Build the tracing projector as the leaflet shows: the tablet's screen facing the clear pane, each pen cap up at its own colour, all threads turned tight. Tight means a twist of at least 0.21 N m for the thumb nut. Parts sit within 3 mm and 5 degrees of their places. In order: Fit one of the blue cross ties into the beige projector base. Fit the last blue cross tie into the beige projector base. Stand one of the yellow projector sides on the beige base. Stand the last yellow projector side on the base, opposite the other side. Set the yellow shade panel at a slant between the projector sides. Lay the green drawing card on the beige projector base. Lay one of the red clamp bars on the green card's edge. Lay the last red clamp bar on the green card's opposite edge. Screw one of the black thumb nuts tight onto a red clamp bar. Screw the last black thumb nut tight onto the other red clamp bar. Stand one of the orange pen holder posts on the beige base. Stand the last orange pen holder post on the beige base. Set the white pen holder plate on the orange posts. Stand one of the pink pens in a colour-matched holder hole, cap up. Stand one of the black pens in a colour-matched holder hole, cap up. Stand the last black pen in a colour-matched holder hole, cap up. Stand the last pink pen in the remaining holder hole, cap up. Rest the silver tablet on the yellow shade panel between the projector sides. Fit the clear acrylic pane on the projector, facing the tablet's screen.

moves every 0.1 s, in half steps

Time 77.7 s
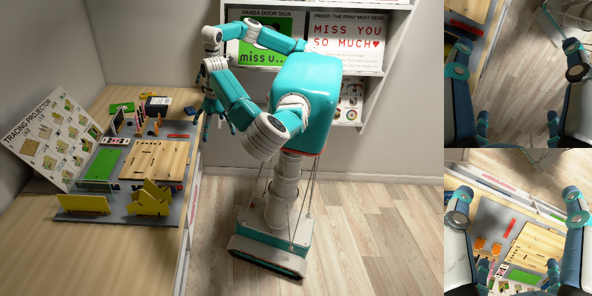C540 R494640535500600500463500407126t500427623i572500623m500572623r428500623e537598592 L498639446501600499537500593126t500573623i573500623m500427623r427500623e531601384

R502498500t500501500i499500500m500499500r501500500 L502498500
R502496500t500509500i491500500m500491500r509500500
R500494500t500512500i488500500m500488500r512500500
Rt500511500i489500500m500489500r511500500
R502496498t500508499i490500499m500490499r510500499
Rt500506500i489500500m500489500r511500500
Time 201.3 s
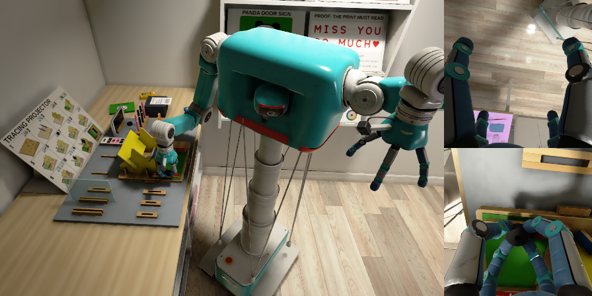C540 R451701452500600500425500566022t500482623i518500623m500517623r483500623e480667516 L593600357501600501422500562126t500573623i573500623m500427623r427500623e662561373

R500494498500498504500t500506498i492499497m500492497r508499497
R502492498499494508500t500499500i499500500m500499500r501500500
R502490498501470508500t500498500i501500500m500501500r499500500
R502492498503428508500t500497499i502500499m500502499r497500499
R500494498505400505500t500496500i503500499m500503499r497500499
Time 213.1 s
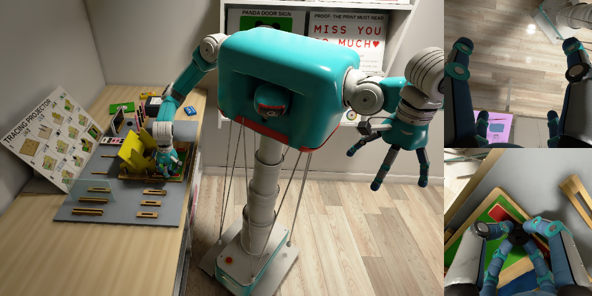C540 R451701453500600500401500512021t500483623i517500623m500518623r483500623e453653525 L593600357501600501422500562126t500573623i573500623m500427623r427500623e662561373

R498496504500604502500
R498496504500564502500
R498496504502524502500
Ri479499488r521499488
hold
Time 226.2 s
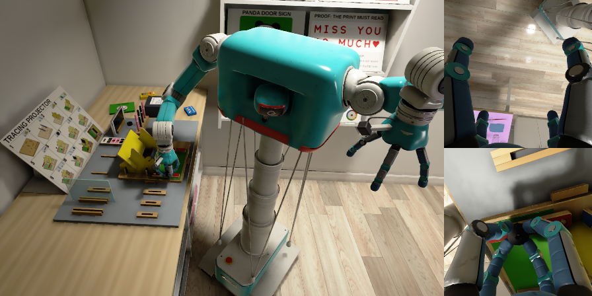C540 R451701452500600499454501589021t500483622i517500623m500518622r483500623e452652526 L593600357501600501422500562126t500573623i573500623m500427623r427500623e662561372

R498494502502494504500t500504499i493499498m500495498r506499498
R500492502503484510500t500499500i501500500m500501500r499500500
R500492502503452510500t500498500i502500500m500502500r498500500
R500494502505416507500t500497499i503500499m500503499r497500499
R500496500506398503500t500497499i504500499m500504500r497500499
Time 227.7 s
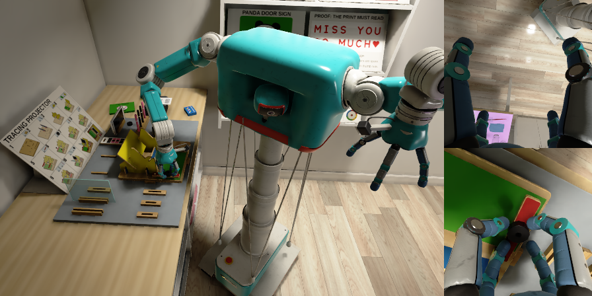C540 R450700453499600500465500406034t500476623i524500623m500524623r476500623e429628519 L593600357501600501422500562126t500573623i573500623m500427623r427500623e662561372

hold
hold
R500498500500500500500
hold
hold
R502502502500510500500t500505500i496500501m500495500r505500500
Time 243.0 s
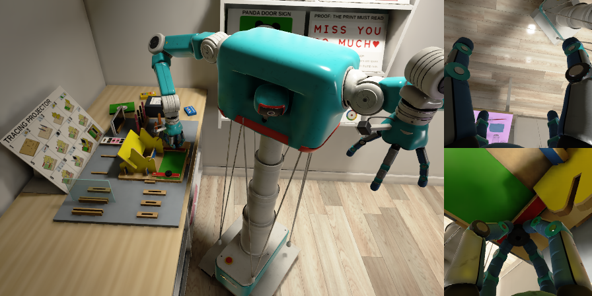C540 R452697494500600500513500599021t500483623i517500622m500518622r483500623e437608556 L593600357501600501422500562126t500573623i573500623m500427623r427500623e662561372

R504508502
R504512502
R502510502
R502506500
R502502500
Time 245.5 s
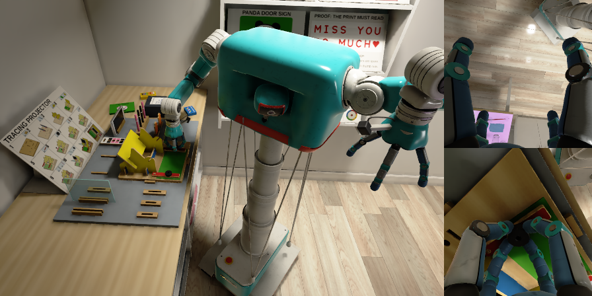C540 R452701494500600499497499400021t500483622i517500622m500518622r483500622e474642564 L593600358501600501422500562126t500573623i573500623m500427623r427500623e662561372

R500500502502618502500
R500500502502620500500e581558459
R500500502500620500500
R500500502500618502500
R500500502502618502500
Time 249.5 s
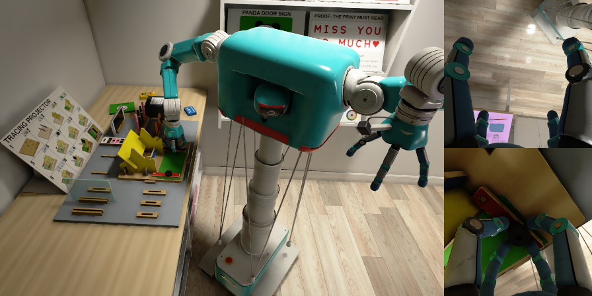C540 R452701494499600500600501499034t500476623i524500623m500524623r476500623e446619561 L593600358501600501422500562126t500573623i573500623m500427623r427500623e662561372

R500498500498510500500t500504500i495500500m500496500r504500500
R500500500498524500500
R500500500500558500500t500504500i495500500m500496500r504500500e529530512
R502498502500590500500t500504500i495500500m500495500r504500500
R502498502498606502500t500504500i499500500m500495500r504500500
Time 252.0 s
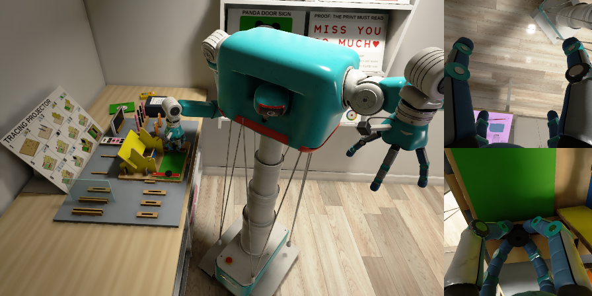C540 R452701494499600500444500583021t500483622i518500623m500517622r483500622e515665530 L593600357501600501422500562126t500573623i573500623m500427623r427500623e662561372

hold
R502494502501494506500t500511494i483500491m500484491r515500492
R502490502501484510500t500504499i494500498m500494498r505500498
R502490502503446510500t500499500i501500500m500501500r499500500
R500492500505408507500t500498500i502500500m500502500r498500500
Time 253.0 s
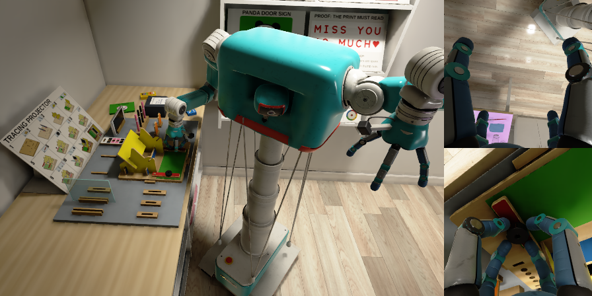C540 R452700494492600500406492468031t500477622i523500623m500522623r479500622e497656554 L593600358501600501422500562126t500573623i573500623m500427623r427500623e662561372

R500498500508390499500r498500501
R500498500508390499500t500499501r498500501
R500498498508390499500m500501500
R500498500508390499500
R500498500508388499500r499500500
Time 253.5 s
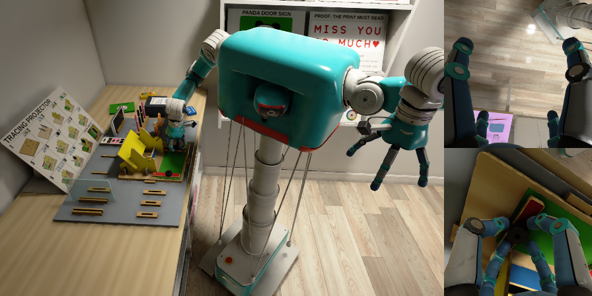C540 R452701494491600500479498402034t500476623i524500623m500523623r477500623e475642565 L593600358501600501422500562126t500573623i573500623m500427623r427500623e662561372

R500498498508390499500
R500498498510390499500
R500496500510390499500e434450494
R500496500508392499500
R502498500508390497500
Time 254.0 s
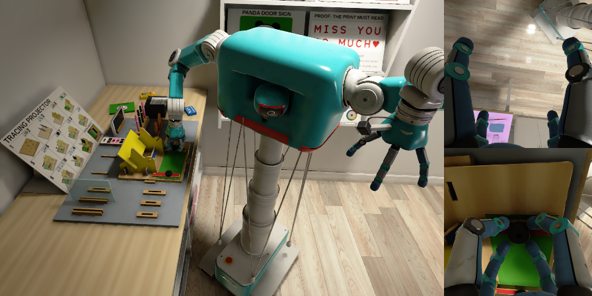C540 R452700494492600500572506431034t500476623i524500623m500524623r476500623e456628564 L593600358501600501422500562126t500573623i573500623m500427623r427500623e662561372

R500498500507388495500
R498498500505388491500e448450478
R498498500505398489500
R500498502503434492500
hold
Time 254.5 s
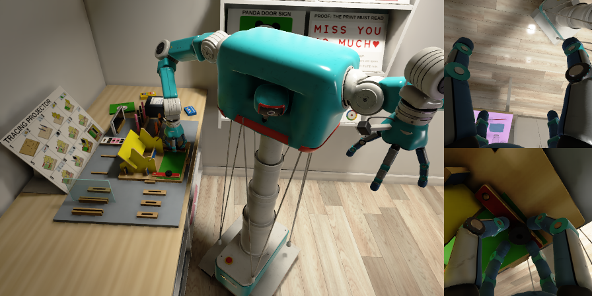C540 R452701494499600500600501505034t500476623i524500623m500524623r476500623e443616559 L593600357501600501422500562126t500573623i573500623m500427623r427500623e662561372

hold
hold
R500500500500510500500t500505500i496500500m500496500r504500500
R500500498500524500500i495500500m500495500r505500500
R500500500498558502500t500506500r505500500
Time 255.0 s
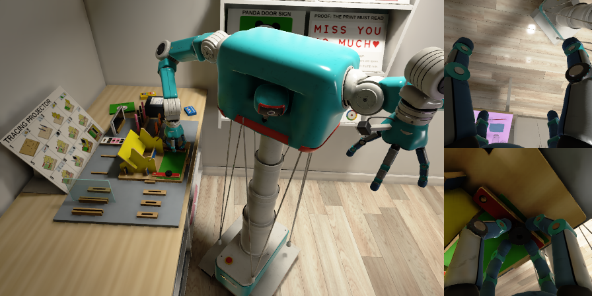C540 R452701494499600500600501492027t500480623i522500623m500521623r479500623e444616560 L593600357501600501422500562126t500573623i573500623m500427623r427500623e662561372

R500498500498590502500t500506500i499500500m500495500r505500500e534532518
R502498500498606500500t500506500m500495500r505500500
R502498500498608500500t500500499m500499500r505500500
R502498500498608500500r505500500e550546516
R502498500498608500500t500507497i493500498m500493497r505500498
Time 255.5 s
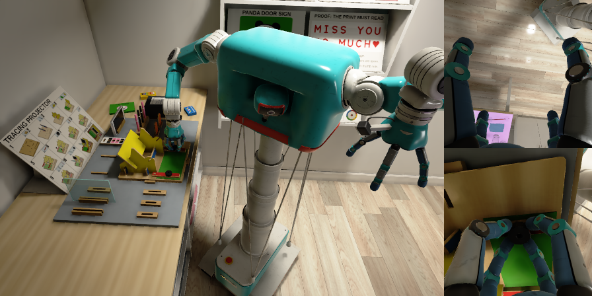C540 R452701494498600499550500413025t500480624i522500624m500519624r484500624e454626564 L593600357501600501422500562126t500573623i573500623m500427623r427500623e662561372

R502498502498610500500t500515495i484500494m500484493r513500493
R502498500498608500500t500520491i477500488m500477488r520500487
R504498500498606500500t500520490i476500487m500477487r522500486e569556498
R504498498498608500500r521500487
R502498498498608500500m500477487r520500488
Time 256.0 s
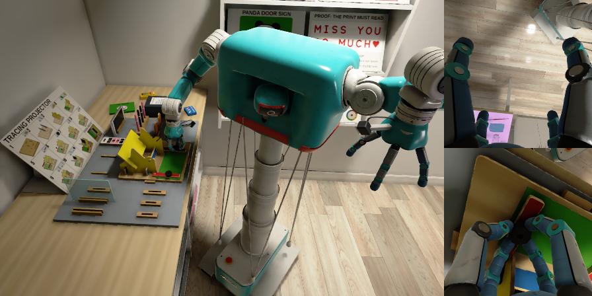C540 R452701494499600500454499411020t500483624i521500623m500517623r485500623e471640565 L593600358501600501422500562126t500573623i573500623m500427623r427500623e662561372

R502498498498610500500
R500496498498610502500
R500496498498608502500
R500498498498608502500
R498498498498606502500
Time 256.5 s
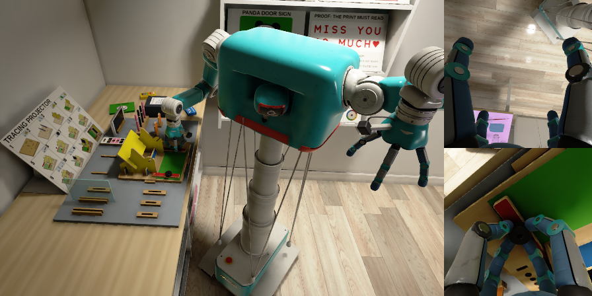C540 R453701494499600499400499492020t500483624i521500623m500517623r485500623e491653557 L593600358501600501422500562126t500573623i573500623m500427623r427500623e662561372

R498496498498608502500
R496496498500608502500
R498496498500608502500
R498496500500600502500
R496496500500564502500
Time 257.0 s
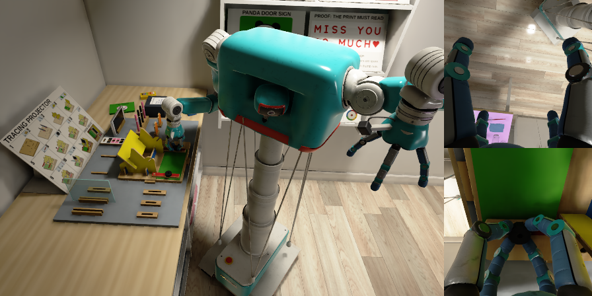C540 R453701494499600499435500576020t500483624i521500623m500517623r485500623e508663540 L593600357501600501422500562126t500573623i573500623m500427623r427500623e662561372

R496496500500524502500
hold
Rm501477487
Rt500514493i481500491m501482491r515500492
R494496497501494506500t500505498i493500498m500494498r505500498
R495494495501484512500t500499500i501500500m500501500r499500500
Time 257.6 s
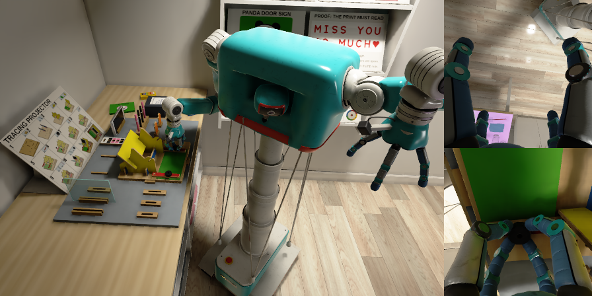C540 R453701494498600500438499578021t500482624i521500623m500517623r485500623e510663538 L593600357501600501422500562126t500573623i573500623m500427623r427500623e662561372

R493494495503446512500t500498500i502500500m500502500r498500500
R493496495505406509500t500497499i504500499m500503499r498500499
R496498498508388503500t500497499i505500500m500503499r498500499e428466576
R498498498508384501500t500495499m500505500r496500499
R500498498508382499500t500495499i501500500r496500499
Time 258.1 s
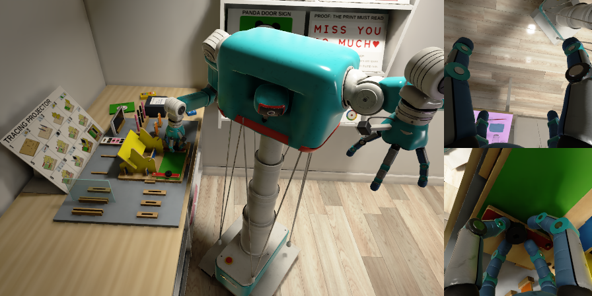C540 R452701493491600500401491513031t500477624i525500623m500522623r479500623e497656554 L593600358501600501422500562126t500573623i573500623m500427623r427500623e662561372

R500498498510384499500t500497499i499500500
R500498500510386499500t500500499m500501500r498500500
R500498500510386499500t500502500
R500498500510386499500i499500500
R500498500508388499500
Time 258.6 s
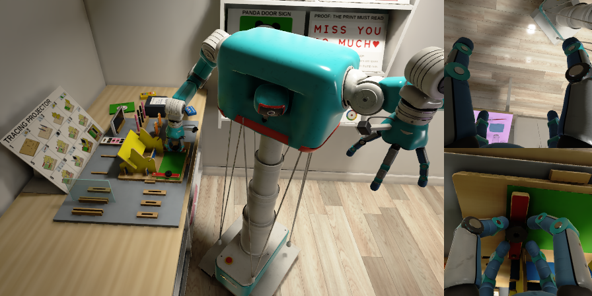C540 R452701493491600500442495419035t500476623i524500623m500524623r476500623e475643564 L593600358501600501422500562126t500573623i573500623m500427623r427500623e662561372

R500496500508388499500
R502498500510388499500
R500498498510388499500
R500498498510388499500
R500496500510388499500e444452483
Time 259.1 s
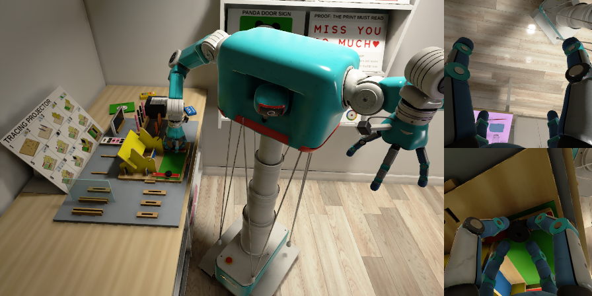C540 R452701493491600500541503409034t500476623i524500623m500524623r476500623e454627563 L593600357501600501422500562126t500573623i573500623m500427623r427500623e662561372

R500496500510388499500
R500498500508386497500
R500498500507386495500
R500498500507386491500
R500498500505394491500e468466480
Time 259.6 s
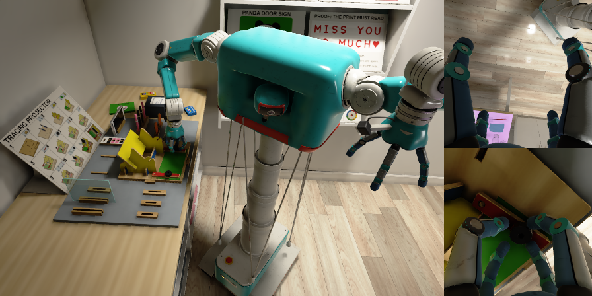C540 R452701493495600499599505491034t500476623i524500623m500524623r476500623e441615557 L593600358501600501422500562126t500573623i573500623m500427623r427500623e662561372

R498498500503434492500
hold
R498498500500496500500
R498498500
Rt500498500
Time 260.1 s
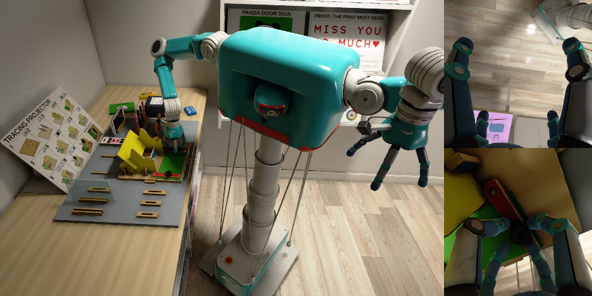C540 R452701494498600500598502520033t500477623i524500623m500524623r476500623e439612556 L593600357501600501422500562126t500573623i573500623m500427623r427500623e662561372

R498498500500502500500t500503500i496500500m500496500r503500500
R498500502500510496500t500504500i495500500m500495500r504500500
R500500504501526494500i495500500m500495500
R500500504500560496500t500504500i497500500m500495500r504500500
R500500502500592498500t500504500i500500499m500500499r504500500
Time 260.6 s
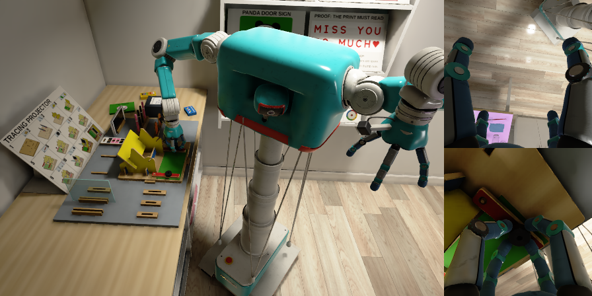C540 R452701494501600500599499488025t500482623i520500624m500521624r480500623e440613557 L593600357501600501422500562126t500573623i573500623m500427623r427500623e662561372

R500498500500606500500t500504500m500500499r504500500
R500498500500610500500t500499500r504500500e534534520
R502498500500610500500r504500500
R502498500500610500500r504500500
R502498500502610500500t500503499i497500499m500497499r503500499
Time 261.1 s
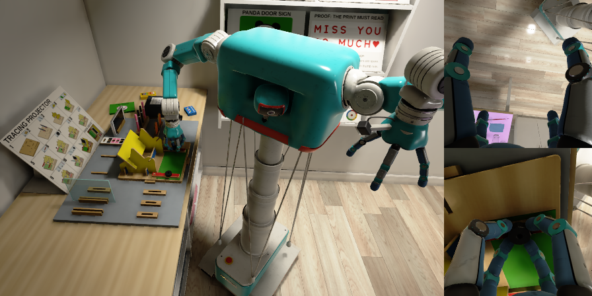C540 R452701494501600499543499410027t500481623i522500623m500521623r483500624e449621562 L593600358501600501422500562126t500573623i573500623m500427623r427500623e662561372

R500498502502612500500t500510496i488500495m500488495r511500494
R500498502500610500500t500516492i480500490m500480490r519500488e557550513
R502498500500610500500t500517491i478500489m500480489r521500487
R502498500502610500500m500481490
R500496498502612500500
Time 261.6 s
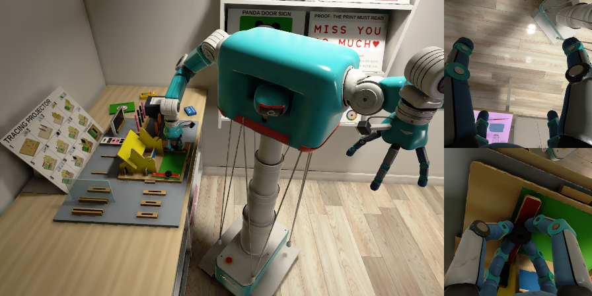C540 R452701494502600500445501417021t500483623i521500622m500518622r485500622e463634565 L593600358501600501422500562126t500573623i573500623m500427623r427500623e662561372

R500496498500612502500r519500489
R500496498500610502500
R498496498502610502500
R498496498502610502500
R496496498502610502500
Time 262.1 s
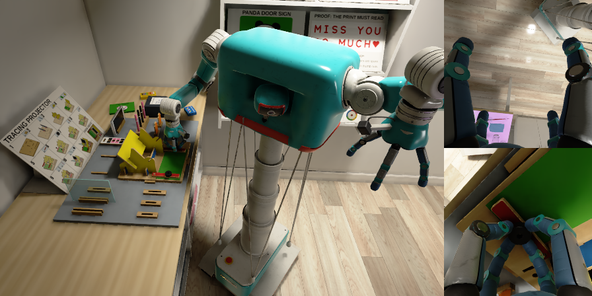C540 R453701495502600500400502503021t500483623i521500622m500518622r485500622e481648561 L593600358501600501422500562126t500573623i573500623m500427623r427500623e662561372

R496496498500610502500
R494496497502612502500
R494496497502604502500
R494496497502564502500
hold
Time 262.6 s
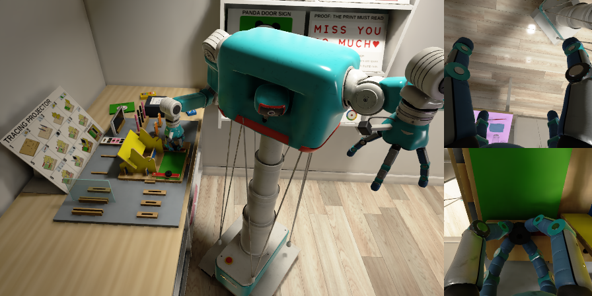C540 R453701494502600500433502574021t500483623i520500622m500518622r485500622e498659550 L593600357501600501422500562126t500573623i573500623m500427623r427500623e662561372

hold
R492496499500500502500
Ri479499490m501482491r520499489
R492496499500498504500t500512494i484499493m501486494r515499492
R492494497499494510500t500504498i494500498m500495498r505500498
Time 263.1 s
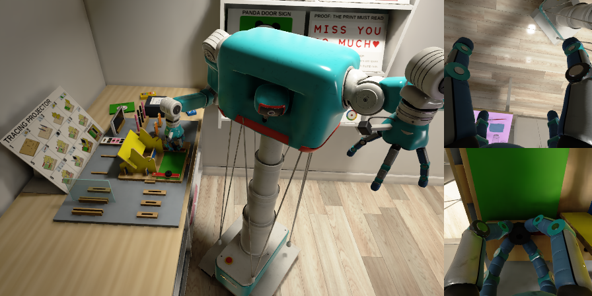C540 R453701494501600499434501575022t500483623i520500622m500518622r485500622e499659550 L593600357501600501422500562126t500573623i573500623m500427623r427500623e662561372

R491492495500484516500t500499500i501500500m500501500r499500500
R491492495502448514500t500498500i502500500m500502500r498500500
R491494495505410511500t500498500i504500500m500503500r498500499
R495496495505392505500t500498499m500503500r499500499
R496498498506390501500i501500500m500501500e416448546
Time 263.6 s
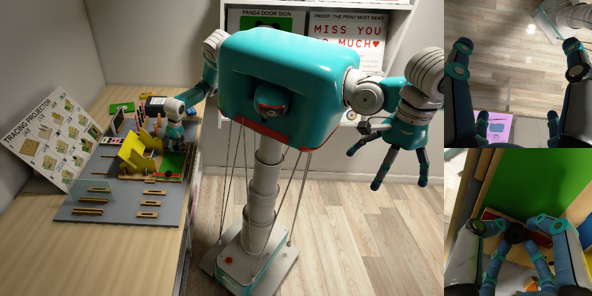C540 R452700493492600499402493521030t500477623i524500622m500521622r479500623e490652558 L593600357501600501422500562126t500573623i573500623m500427623r427500623e662561372

R498498498508388501500i499500500r502500499
R498498498508388501500r502500499
R498496498508390499500
R498496500508390499500
R498498500508388501500t500502499
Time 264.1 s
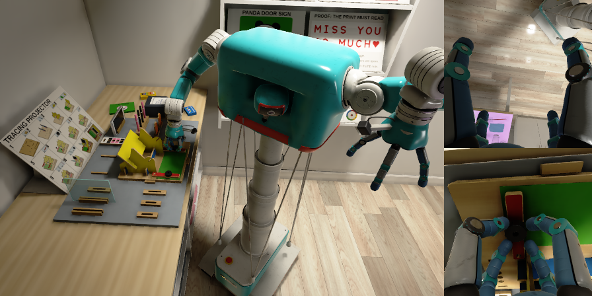C540 R452700494492600499430494429031t500476623i522500622m500521622r480500622e469638565 L593600358501600501422500562126t500573623i573500623m500427623r427500623e662561372

R498498498508388501500t500503499
R500498498508392499500
R500496498508392499500
R500496500508392499500t500503499
R498498500508394501500
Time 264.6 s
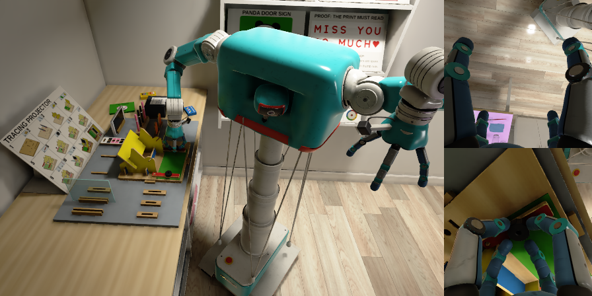C540 R452700493492600499523501403029t500478622i524500623m500521622r480500622e451624563 L593600357501600501422500562126t500573623i573500623m500427623r427500623e662561372

R500498500510392501500
R500498500510392501500i498500499
R500498500508394499500t500501500i497500499
R498498500508394499500t500499501
R498498500508392499500i496500499e476476483
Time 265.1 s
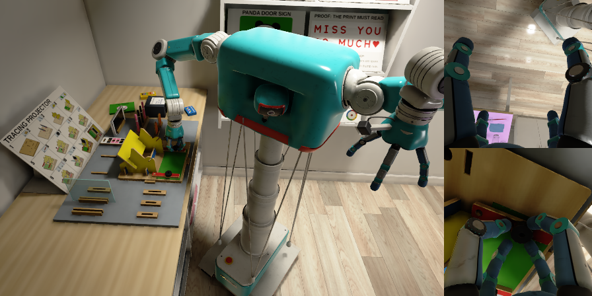C540 R451700493492600499594507466028t500479622i524500623m500521622r480500622e440614557 L593600358501600501422500562126t500573623i573500623m500427623r427500623e662561372

R500498500506392497500
R500498502505392493500t500499500
R498498502505400491500i496500499m500499499
R498498500503438492500m500498499
Ri498500499
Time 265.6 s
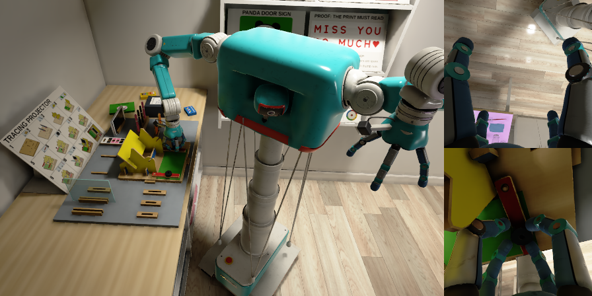C540 R452700493499600499591501542032t500478623i522500622m500523623r480500622e435608552 L593600357501600501422500562126t500573623i573500623m500427623r427500623e662561372

R498498502500496500500i499500499
Rm500496498
Rm500495498
R500498500500502500500t500503500i498500501m500500501r502500501
R502498502500510498500t500504501m500501501r503500501
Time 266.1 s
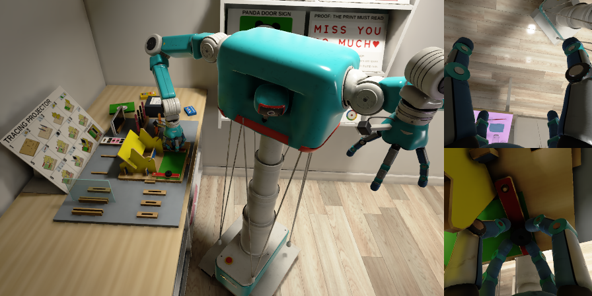C540 R452700494499600499591501541031t500479623i521500622m500524623r481500623e435608552 L593600357501600501422500562126t500573623i573500623m500427623r427500623e662561372

R503500504500526496500
R503502504500560498500t500505500i502500500r505500500
R503500504500594500500t500506500r501500500
R502498502500610500500t500506500i502500500
R502498502500614498500t500504498i494500498m500494498r508500497
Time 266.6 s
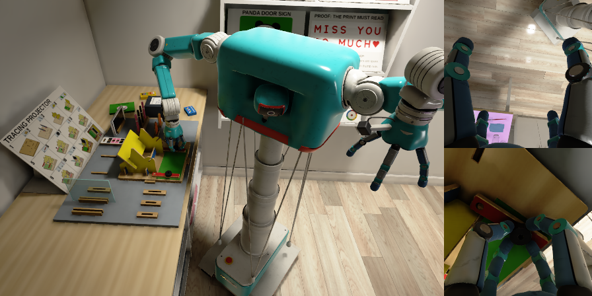C540 R451701494500600499595500470026t500484624i522500623m500524623r482500624e437610555 L593600357501600501422500562126t500573623i573500623m500427623r427500623e662561372

R502498502500616498500t500509494i485500494m500485494r516500492e528530519
R504498502500614500500t500514490i477500489m500478489r522500487
R506498501500614500500t500515491i477500488r521500487
R504496500500616500500m500480490r520500488
R502496498500614500500t500513493
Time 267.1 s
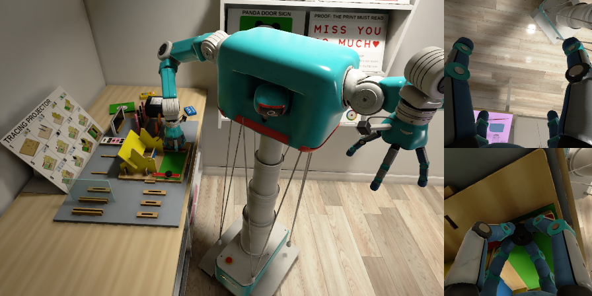C540 R452701495500600500520500402021t500486622i520500622m500520622r486500622e445618561 L593600358501600501422500562126t500573623i573500623m500427623r427500623e662561372

R502496498500614500500
R500496498500616502500
R498496496500614502500
R497496496500616502500
R497496496500616502500
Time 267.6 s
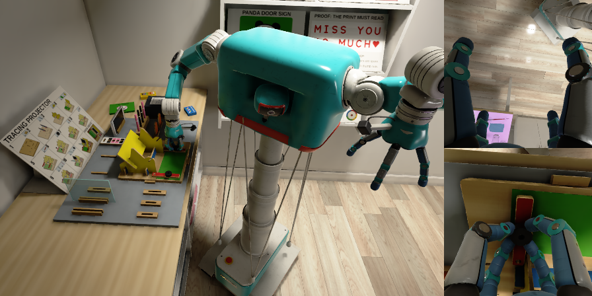C540 R452701495501600500424501435021t500486622i521500622m500520622r486500622e458629565 L593600358501600501422500562126t500573623i573500623m500427623r427500623e662561372

R495496495500614502500e568560500
R495496495500614502500
R495496495500614504500
R492496497500616504500i477499488m501482491r519499489
R490496497500616504500
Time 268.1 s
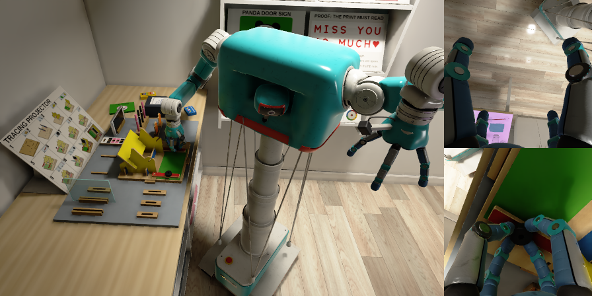C540 R453701495501600500406501535021t500485623i520500622m500520622r486500622e477645563 L593600358501600501422500562126t500573623i573500623m500427623r427500623e662561372

R490496499502608502500i477499488m501482491r519499489
R490496499502568502500i477499488m501482491r520499489
Ri477498488m501481491r520498489
R490496499500504504500i477498488m501481491r520498489
Rt500513493i477498488m501481491r520498488
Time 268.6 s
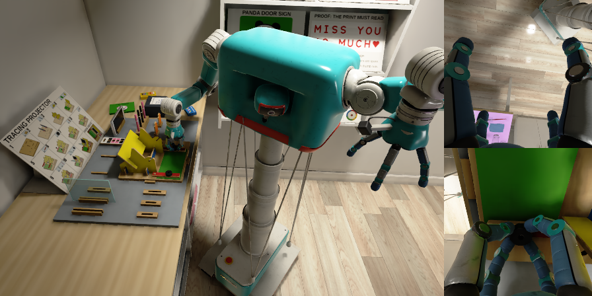C540 R453701494501600500428501570021t500485623i520500622m500520622r485500623e487652558 L593600358501600501422500562126t500573623i573500623m500427623r427500623e662561372

Ri477498488m501481490r520498488
Rt500510495i482498492m501485493r516498492
R488494499501494508500t500503499i494499498m500495498r506499498
R486492496500484514500t500499500i501500500m500501500r499500500
R486492496502448514500t500498500i502500500m500502500r498500500e461472522
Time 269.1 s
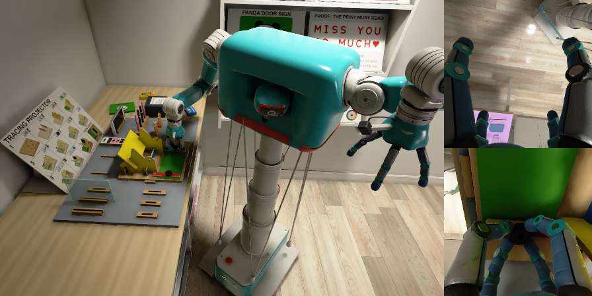C540 R453701494496600500423496563025t500482624i520500623m500521622r482500624e487651559 L593600358501600501422500562126t500573623i573500623m500427623r427500623e662561372

R486494496505410511500t500498499i504500500m500503500r498500499e432454530
R491496495505390505500t500498499i505500500m500505500r499500499e418446526
R494498497508388501500t500497498i503500500m500503500r496500498e419444518
R498498498508386499500t500497498i500500501m500501500
R500498500508386499500m500499501r496500499
